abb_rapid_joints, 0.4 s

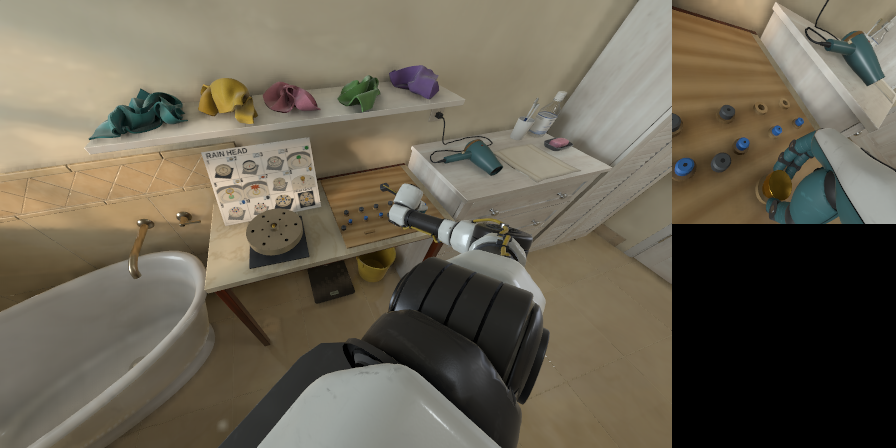R joints -19 61 75 25 -61 95, 262 -724 886, 0 0 -100, 1 -100 0, 27, tips 15 25 124, 24 67 126, 7 66 125, -10 41 58, -21 40 53. Torso joints 458. Base. Head -47 48. Camera 43 -65 1558, 46 -49 -75, -73 -68 0
MoveAbsJ [-18.7,61.0,74.8,24.6,-60.7,94.6], vmax, fine, tool0;
g_MoveTo 26.7;
Set_thumb [15.1,24.7,124.5];
Set_index [24.2,66.8,125.6];
Set_middle [6.6,66.1,125.1];
Set_ring [-9.6,40.7,58.1];
Set_little [-21.2,39.8,52.9];
Set_torso [457.7];
Set_base [0.0,0.0,0.0];
Set_head [-47.0,48.0];

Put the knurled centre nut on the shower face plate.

MoveAbsJ [-23.0,64.8,85.7,24.9,-62.4,95.7], vmax, fine, tool0;
g_MoveTo 11.3;
Set_thumb [17.2,43.8,118.9];
Set_index [22.2,56.3,122.6];
Set_middle [5.6,57.6,122.1];
Set_ring [-10.1,42.0,55.9];
Set_little [-21.2,40.8,51.0];
Set_base [0.0,-0.2,0.0];
